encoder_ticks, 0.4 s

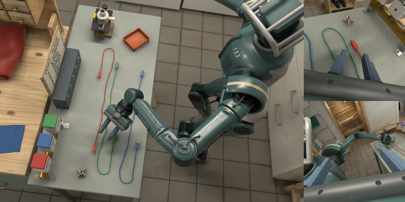R joints 66 31 -9 119 -58 79 5, 304 -81 1304, -14 98 -17, 98 11 -17, 110. L joints 85 64 -96 101 -143 94 106, 518 476 949, 33 70 -63, 90 -43 0, 36. Torso joints 373. Base. Camera 319 807 2098, 5 -43 -90, -95 -31 9
2799,2397,1947,3399,1390,2946,2104,110,3017,2772,953,3202,416,3113,3251,36,373,0,0,2048

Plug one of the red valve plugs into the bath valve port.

2798,2396,1947,3399,1390,2946,2103,110,2997,2726,948,3134,404,3120,3278,36,373,0,0,2048
